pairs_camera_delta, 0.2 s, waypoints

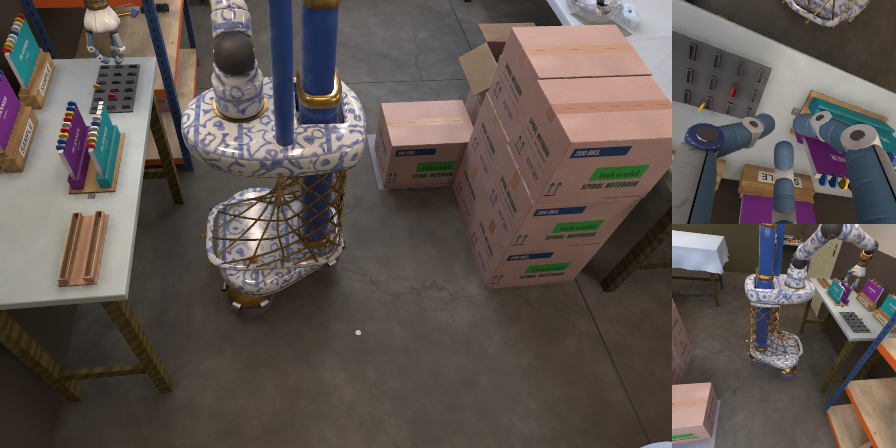R -638 -476 1477, -4 68 73, -1 73 -68, 20, tips 0 -18 146, 15 9 146, -16 9 147. Base. Camera 1915, 6 -59 -80

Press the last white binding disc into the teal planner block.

position x=+22 y=+21 z=-30 rotation rx=+2.7 ry=+5.8 rz=+7.1 grip=+1 index index_x=+0 index_y=+0 index_z=+0 middle middle_x=+0 middle_y=+0 middle_z=-1 | base forward=+0 left=+0 turn_left=+0.0
